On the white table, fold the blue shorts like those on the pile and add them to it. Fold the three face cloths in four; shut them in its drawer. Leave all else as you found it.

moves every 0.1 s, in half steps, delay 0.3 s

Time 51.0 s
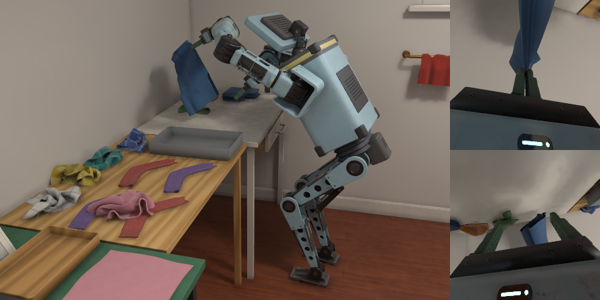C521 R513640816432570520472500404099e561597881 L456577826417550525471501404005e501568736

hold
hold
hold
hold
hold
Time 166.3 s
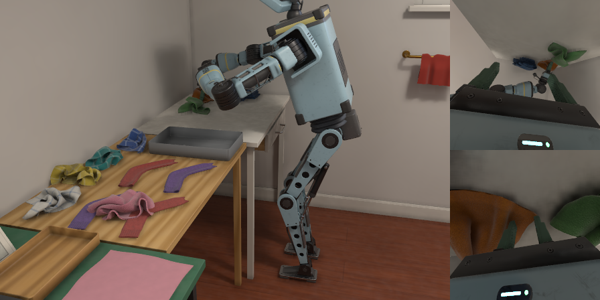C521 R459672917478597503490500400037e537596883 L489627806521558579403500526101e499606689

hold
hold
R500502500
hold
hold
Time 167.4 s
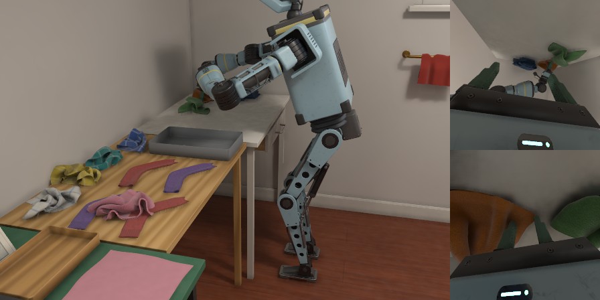C521 R458674918474597503490500400037e541600887 L488627806521558579403500526101e499606689

hold
R499500503500500500503
R498500501500500500500
hold
hold
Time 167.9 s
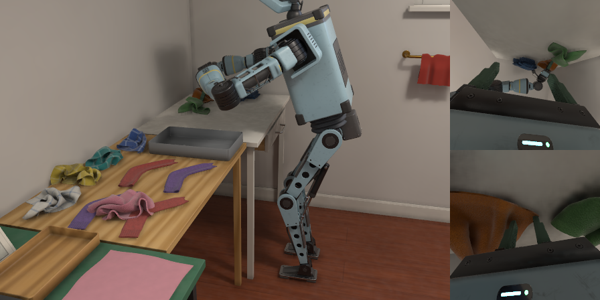C521 R458673918464593504490500400033e549603893 L489627806521558579403500526101e499606689

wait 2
R500502500
R498504501
R498506501
R496506501
R498506501
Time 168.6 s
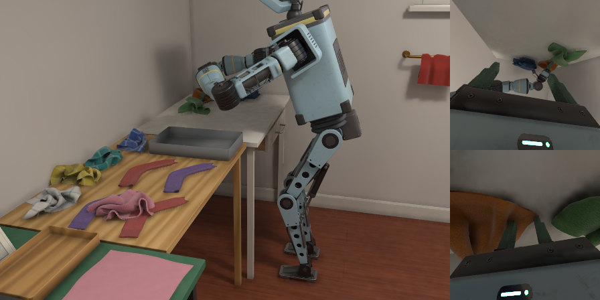C521 R458674918464593504490500400036e549603893 L489627806521558579403500526101e499606689

R498506501
hold
R500506500500500500495
hold
hold
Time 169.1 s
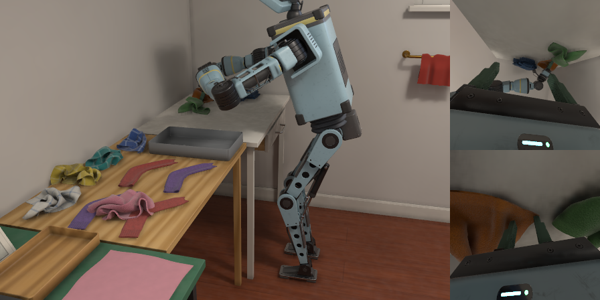C521 R458674918464593504490500400036e547603892 L489627806521558579403500526101e499606689

R501508497
R499508498499500498496
hold
hold
R502508499
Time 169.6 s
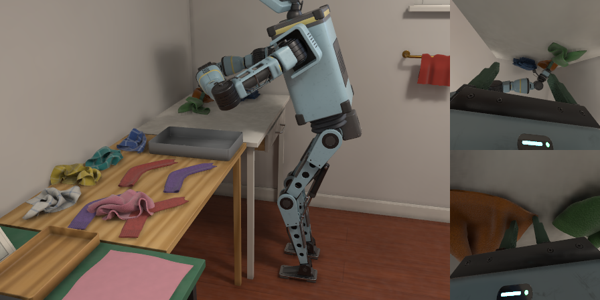C521 R457674918464593504490500401028e547603891 L489627806521558579403500526101e499606689

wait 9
R502510499
hold
hold
R502508499
hold
hold
R502510499
hold
hold
R502508499
hold
hold
R502510499
hold
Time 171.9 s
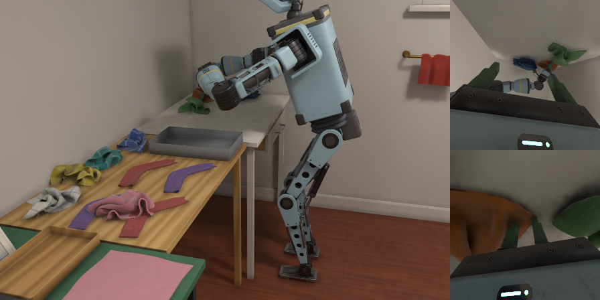C521 R457674918464593504490500401027e547603891 L489627806521558579403500526101e499606689

hold
R502508499
hold
hold
R502510499
hold
hold
hold
R502508499
hold
hold
R502510499
hold
hold
R502508499
hold
R502510499
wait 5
R502508499
R502508499500500500495
hold
R502510499
hold
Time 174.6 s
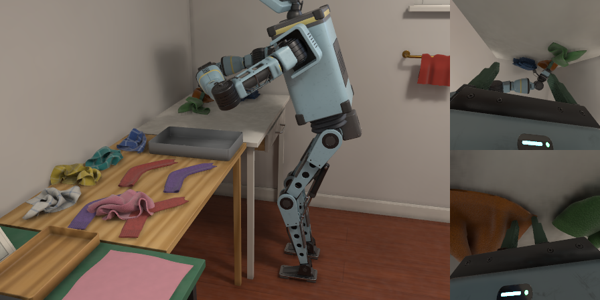C521 R457674918464593504490500401027e547603891 L489627806521558579403500526101e499606689

R501510497497500499495
hold
R502508499499500498500
hold
R502510499500500500496
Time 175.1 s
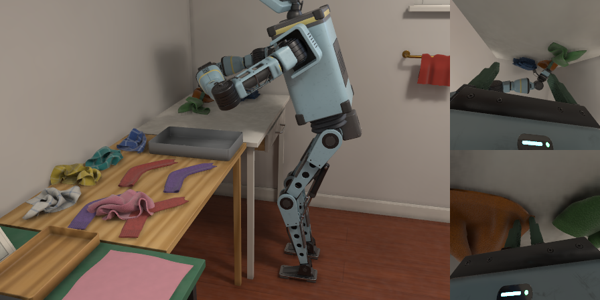C521 R457674918464593503490500401018e547603891 L489627806521558579403500526101e499606689

hold
R504508499499500498497
hold
R502510499
hold
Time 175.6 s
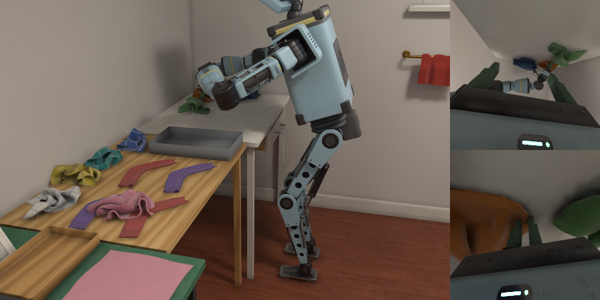C521 R457674918464593504490500401012e547603891 L489627806521558579403500526101e499606689

R504510499499500498497
R502510499499500498507
R502510499500500500497
hold
R504510499
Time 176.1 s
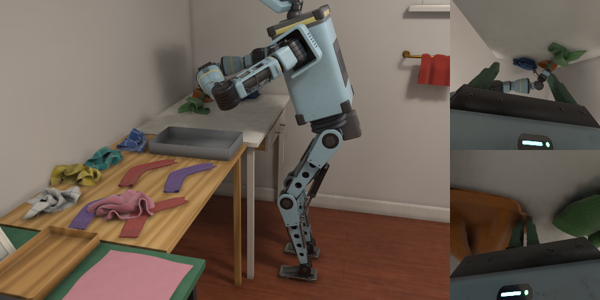C521 R457674918464593504490500401009e546603891 L489627806521558579403500526101e499606689

hold
hold
hold
R504510499499500498490
hold
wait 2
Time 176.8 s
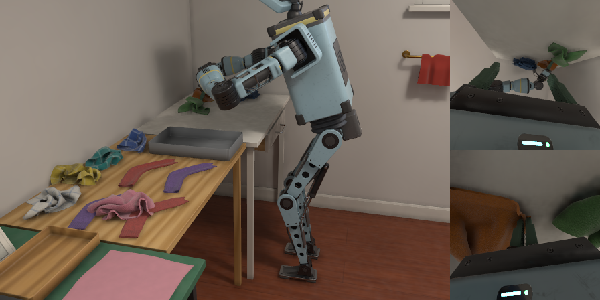C521 R457674918463593504490500401005e547603891 L489627806521558579403500526101e499606689

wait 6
R504486505
R508468510499502498500
R509454514
R513448513499504498500
R511442513
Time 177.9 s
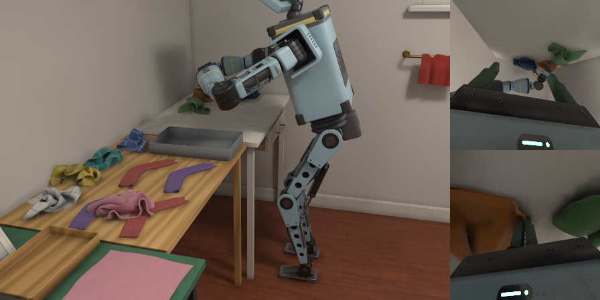C521 R457672919464593504489500401004e549602894 L489627806521558579403500526101e499606689

R510440511500502500500
R512438511498504501500
R512436511498504501500
R511432507500504500500
R511430503500504500500
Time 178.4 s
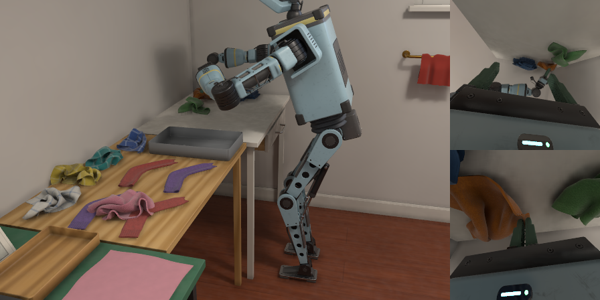C521 R460657923464593505487500401004e555597901 L489627806521558579403500526101e499606689

R511426501501508502500e518470522
R512422498501514504500e518468524
R513416496501516504500
R515414495501518504500
R517406494501518504500
